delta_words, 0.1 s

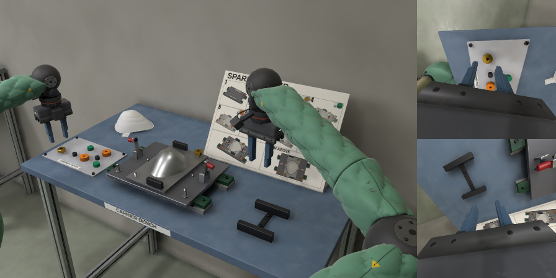R 133 572 937, 1 100 -1, -75 1 66, 39. L -519 654 1231, 0 100 0, 73 0 68, 39. Base. Camera 726, 0 48 88, 100 1 0

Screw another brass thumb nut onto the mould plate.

R down 1 L left 3 down 25 away 1 tipaway 0 B500500500
